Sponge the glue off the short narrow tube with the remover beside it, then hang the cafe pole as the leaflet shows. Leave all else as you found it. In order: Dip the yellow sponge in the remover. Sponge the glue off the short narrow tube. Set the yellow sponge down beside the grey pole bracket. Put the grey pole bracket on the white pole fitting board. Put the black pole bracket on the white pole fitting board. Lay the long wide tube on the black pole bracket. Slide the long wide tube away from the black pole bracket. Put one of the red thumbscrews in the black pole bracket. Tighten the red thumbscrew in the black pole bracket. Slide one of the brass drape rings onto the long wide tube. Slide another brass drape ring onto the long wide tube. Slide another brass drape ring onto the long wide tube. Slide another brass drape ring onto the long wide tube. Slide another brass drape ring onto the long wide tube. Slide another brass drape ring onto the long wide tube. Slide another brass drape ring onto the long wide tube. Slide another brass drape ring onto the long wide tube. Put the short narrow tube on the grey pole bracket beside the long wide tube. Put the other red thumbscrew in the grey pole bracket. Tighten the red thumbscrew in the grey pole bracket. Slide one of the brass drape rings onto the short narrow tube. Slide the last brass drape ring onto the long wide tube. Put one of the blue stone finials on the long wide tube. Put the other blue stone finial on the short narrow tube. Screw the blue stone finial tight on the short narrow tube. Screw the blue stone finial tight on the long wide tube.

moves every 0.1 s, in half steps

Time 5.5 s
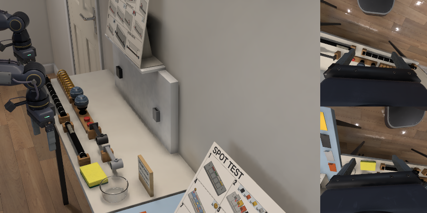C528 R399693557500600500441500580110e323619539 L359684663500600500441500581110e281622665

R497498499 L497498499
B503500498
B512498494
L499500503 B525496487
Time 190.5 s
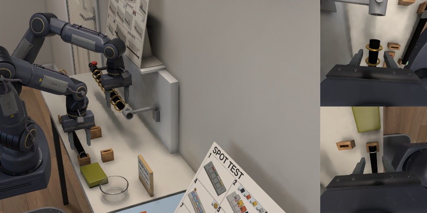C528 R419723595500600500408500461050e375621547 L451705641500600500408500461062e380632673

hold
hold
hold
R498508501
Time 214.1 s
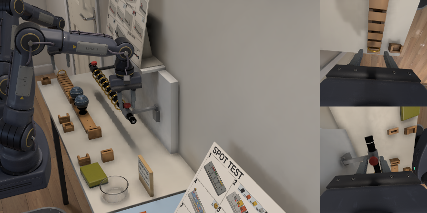C528 R462694616501600501406502465035e388618592 L367720774500600500408500461062e337623712

R498498497497388499500
R498500497499390498480e510500475
R499500498499388498500
R499500498499402498500
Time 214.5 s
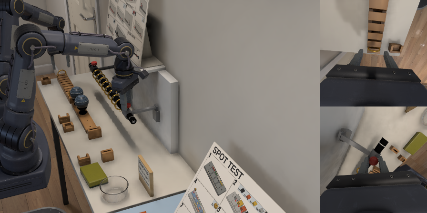C528 R462695615502600500461501408025e390617586 L367720774500600500408500461062e337623712

R499498498500478500500
R499498498501562502500e496500519
R499498498503602501500
R499498498503612501500
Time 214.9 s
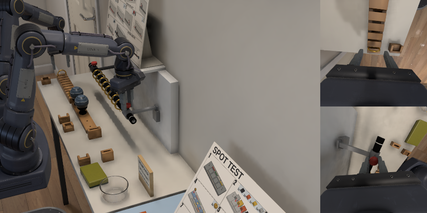C528 R462695615502600501426502432024e390617587 L367720774500600500408500461062e337623712

R499498498503612501500e489500535
R499498498503612501500
R499498498500612500500
R499498498501612502500e489504542
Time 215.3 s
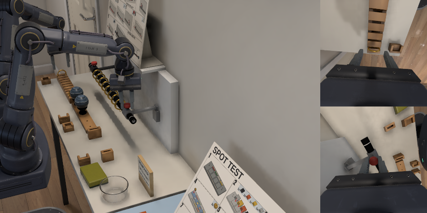C528 R462695615501600500400501498024e388618594 L367720774500600500408500461062e337623712

R499498498503612501500
R499498498502612499500e487508548
R499498498502612499500
R499498498502612499500e489514554
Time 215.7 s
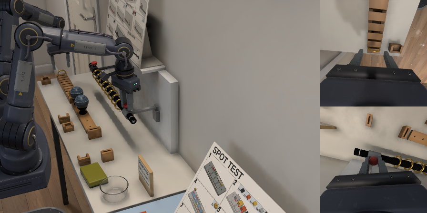C528 R462695615501600500431501573024e385619604 L367720774500600500408500461062e337623712

R499498498503608501500
R499498498503610501500e494520558
R499498498502612499500
R497498499502612499500
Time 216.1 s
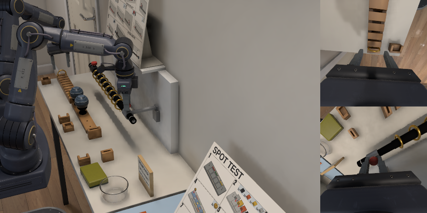C528 R462695615501600500517500599024e384623616 L367720774500600500408500461062e337623712

R499498498502610499500e499530555
R499498498503608501515
R499498498503612501511e505536553
R498500497502598499500
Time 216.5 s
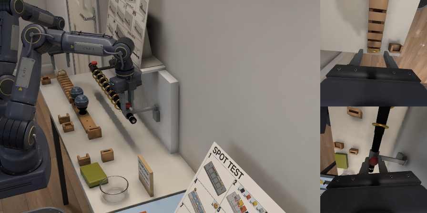C528 R462695615501600500582499557024e384630628 L367720774500600500408500461062e337623712

R499500498501520497500
R499498498502438499500e496480472
R498498497500396500500
R500500496499388498500
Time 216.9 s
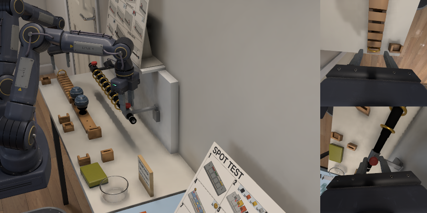C528 R462695615501600501551499586035e384628624 L367720774500600500408500461062e337623712

R499498498499390498500e499470449
R499498498497390499500
R499498498497388499500
R500500496499390498500e506480445
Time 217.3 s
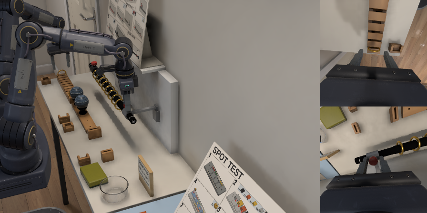C528 R462695616501600501472500596035e384622613 L367720774500600500408500461062e337623712

R500500496499390498500
R499498498499390498500
R499498498497390499500e510488451
R499498498497390499500
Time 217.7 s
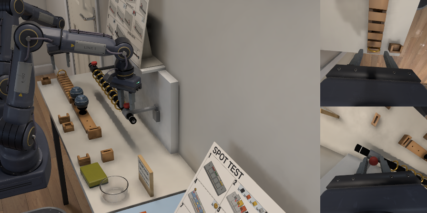C528 R462695615502600500410501545035e386618601 L367720774500600500408500461062e337623712

R499500498497388499500e512494459
R498498497500390500500
R498498497500388500500
R499498498499390498500e511500469
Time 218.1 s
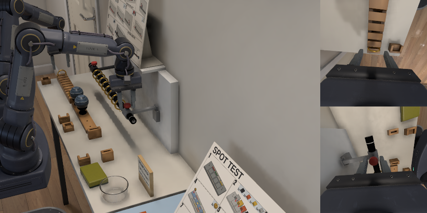C528 R462695615501600501406502465035e389617591 L367720774500600500408500461062e337623712

R499500498499390498500
R497500499497388499480
R498498497499388498500e510500475
R499498498499406498500
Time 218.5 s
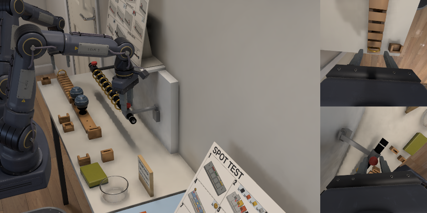C528 R462695615502600501462501408027e391617585 L367720774500600500408500461062e337623712

R499500498500482500500
R499500498501564502500
R499500498503604501500e491500527
R499500498503614501500
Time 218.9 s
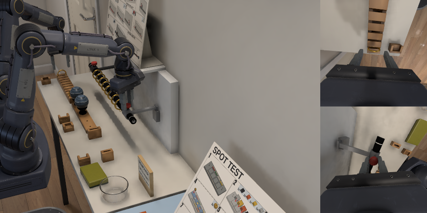C528 R462695615502600501426502433024e390617587 L367720774500600500408500461062e337623712

R499500498501612502500
R499500498501614502500e490502537
R499500498503612501500
R497500499503614501500e488504545
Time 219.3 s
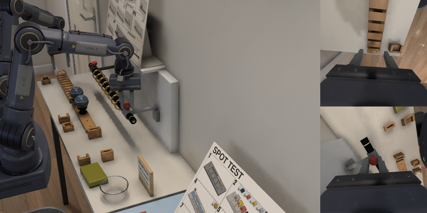C528 R462695615502600500401502511024e388618594 L367720774500600500408500461062e337624712

R499500498503614501500
R499500498503610501500
R499500498503614501500e491512553
R499500498503614501500
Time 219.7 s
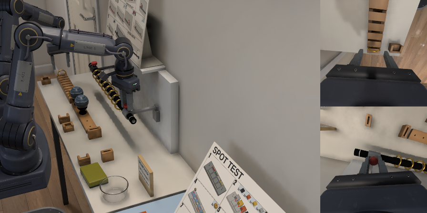C528 R462695615502600500433501574024e385619604 L367720774500600500408500461062e337623712

R499500498503614501500e492518559
R499500498503614501515
R499500498503610501511
R499500498503606501500e497526556
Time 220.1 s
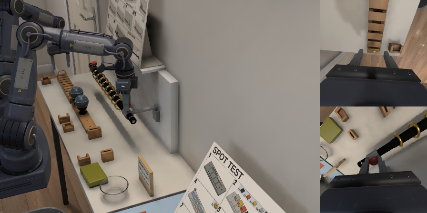C528 R462695615501600500511499599024e384623616 L367720774500600500408500461062e337623712

R499500498502564499500
R499500498502522499500
hold
R500498496500500500500
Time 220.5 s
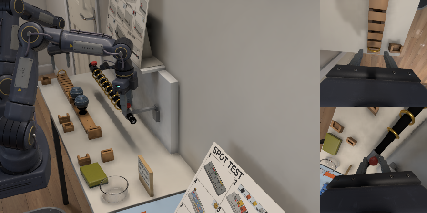C528 R462695615501600501539499592035e384626621 L367720774500600500408500461062e337623712

hold
hold
hold
R499500498500502500500
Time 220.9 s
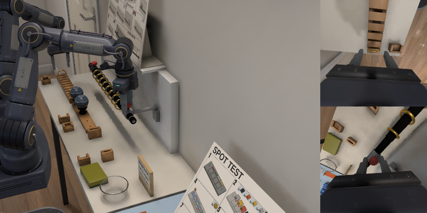C528 R462695615501600501539499592035e384626621 L367720774500600500408500461062e337623712

R499500498500496500500
R499500498500462500500
R498498497499422498500
R498498497499404498500e503478451
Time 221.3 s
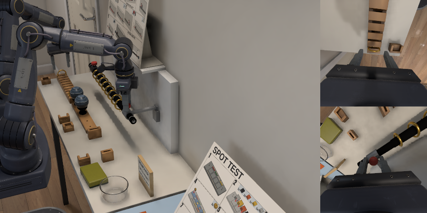C528 R462695615502600500504499600035e384623617 L367720774500600500408500461062e337623712

R499498498499400498500
R499500498500398500500
R499498498497400499500e509486454
R499498498497400499500
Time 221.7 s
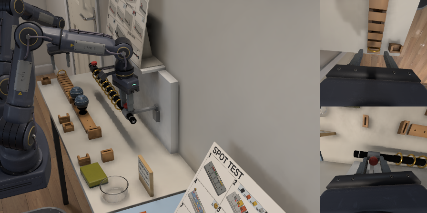C528 R462695615502600500434501575035e385620606 L367720774500600500408500461062e337623712

R499498498499400498500e510492459
R500500496500400500500
R498500497499402498500
R499498498499400498500e510496463
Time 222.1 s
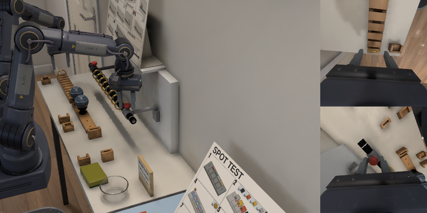C528 R462695615502600501402502519035e387618596 L367720774500600500408500461062e337623712

R499498498497400499500
R499498498497398499500
R499500498500400500500e511498472
R497500499500400500500
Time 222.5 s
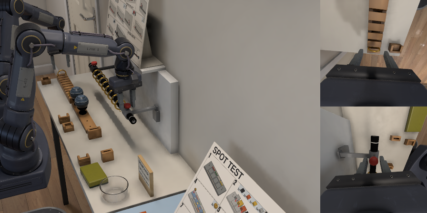C528 R462695615501600501420501440035e389617589 L367720774500600500408500461062e337623712

R497500499499398498480
R498498497499400498500
R500498496499414498500e506502487
R499498498500486500500
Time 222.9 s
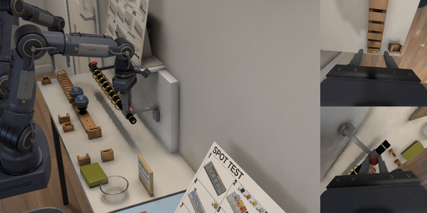C528 R462695615502600501471501404024e391618584 L367720774500600500408500461062e337623712

R497500499500564500500
R499500498501604502500
R499500498503610501500e491500531
R499500498503612501500
